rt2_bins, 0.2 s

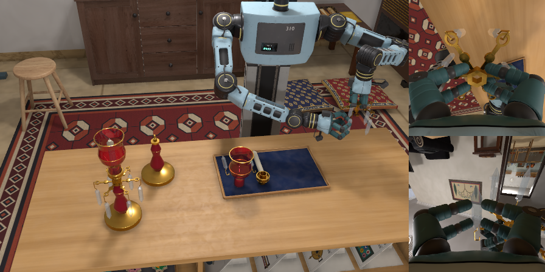R 469 256 188, 25 97 1, -97 25 0, 12, tips 19 -14 108, 19 14 108, -19 14 108, -19 -14 108. L 397 277 231, -1 2 -100, 97 -24 -1, 21, tips 19 19 109, 19 -19 109, -19 -19 109, -19 19 109. Base. Camera 1699 -316 1118, -78 0 -62, 0 100 1

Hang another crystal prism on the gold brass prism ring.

0 128 135 128 129 128 127 255 128 128 128 128 128 128 128 128 128 128 128 128 128 128 128 128 128 128 240 128 128 128 128 128 128 128 128 128 128 128 128 128 128 128
